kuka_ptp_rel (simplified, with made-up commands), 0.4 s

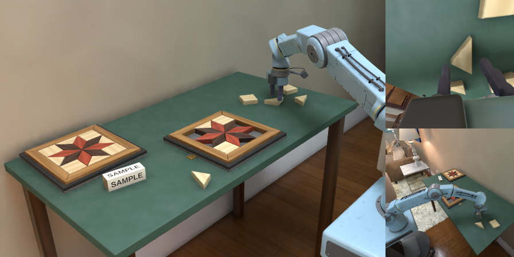R joints 23 65 -14 47 -10 82 -120, 679 -325 39, 0 0 -100, 89 -46 0, 52. Torso joints 463. Base. Camera -182 957 659, 65 -62 -44, -70 -71 -4

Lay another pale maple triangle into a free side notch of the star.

PTP_REL {A1 0.02, A2 0.64, A3 0.28, A4 0.49, A5 0.48, A6 -1.47, A7 0.55}
GRIP(31.9)
